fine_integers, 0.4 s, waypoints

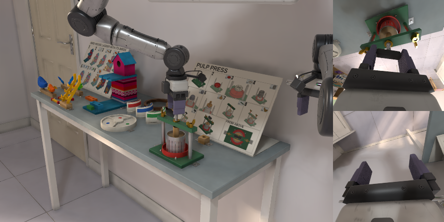R 158 -249 248, -1 -4 -100, 54 84 -4, 94. L 253 188 182, 0 0 -100, -81 -58 0, 55. Base. Camera -732 -133 549, 88 32 -34, 34 -94 0
15795,-24851,24790,8826,30125,-660,9400,25318,18847,18210,27931,-14364,0,5495,0,0,0

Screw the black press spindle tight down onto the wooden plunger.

15761,-24822,24747,8828,30132,-653,9400,25283,18941,18210,27944,-14335,2,6595,-4,-16,-5
